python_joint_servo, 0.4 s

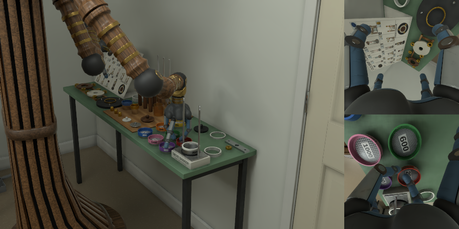R joints 54 43 -111 94 40 -78 98, 539 -149 43, 0 0 -100, 72 -70 0, 15, tips 0 -17 179, 146 0 158, 0 18 179, -146 0 157. L joints -64 31 132 132 -5 -79 -9, 396 582 246, 39 42 -82, -23 -82 -53, 195, tips 0 110 179, 110 0 179, 0 -110 179, -110 0 179. Torso joints 532. Base. Camera -257 -1940 951, 37 85 -37, 92 -39 0
right.servo_j([0.949, 0.742, -1.942, 1.632, 0.698, -1.368, 1.715])
right.gripper.move(0.015)
right.move_thumb(0.000, -0.017, 0.179)
right.move_index(0.146, 0.000, 0.158)
right.move_middle(0.000, 0.018, 0.179)
right.move_ring(-0.146, 0.000, 0.157)
left.servo_j([-1.109, 0.546, 2.298, 2.305, -0.092, -1.375, -0.164])
left.gripper.move(0.195)
left.move_thumb(0.000, 0.110, 0.179)
left.move_index(0.110, 0.000, 0.179)
left.move_middle(0.000, -0.110, 0.179)
left.move_ring(-0.110, 0.000, 0.179)
torso.move(0.532)
base.move(0.000, 0.000, 0.000)

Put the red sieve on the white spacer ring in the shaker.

right.servo_j([0.938, 0.742, -1.953, 1.607, 0.698, -1.341, 1.718])
right.gripper.move(0.001)
right.move_thumb(0.000, -0.011, 0.179)
right.move_index(0.146, 0.000, 0.157)
right.move_middle(0.000, 0.009, 0.179)
left.servo_j([-1.108, 0.546, 2.296, 2.306, -0.093, -1.376, -0.163])
